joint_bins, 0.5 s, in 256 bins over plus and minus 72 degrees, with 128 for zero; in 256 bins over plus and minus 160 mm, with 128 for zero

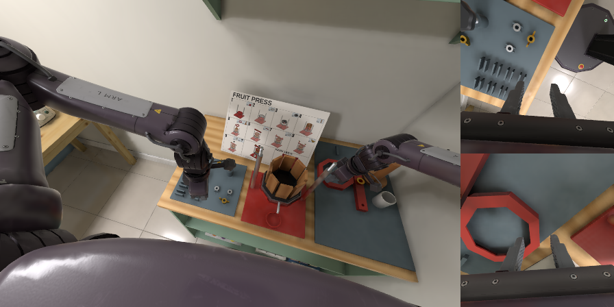R joints 86 53 -120 77 -44 8 75, 547 -342 73, 16 15 -97, -68 73 0, 40. L joints 105 41 -119 130 -68 -3 100, 338 145 190, 0 0 -100, -97 -25 0, 40. Torso joints 829. Base. Head 11 54. Camera 127 13 729, 57 11 -82, 19 -98 0

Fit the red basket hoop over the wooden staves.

124 129 129 127 133 127 130 92 128 128 128 128 128 128 128 92 128 128 128 128 128 128
